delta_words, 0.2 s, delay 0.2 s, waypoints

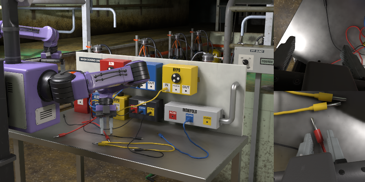R -138 574 1707, 5 89 -44, -99 0 -11, 31. L -427 353 1962, 2 99 17, 99 0 -11, 94. Base. Camera 610, 0 22 98, 100 0 0

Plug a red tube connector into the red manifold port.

R right 1 down 14 near 3 tipnear 1 L near 1 tipaway 0 open 1 B500500500
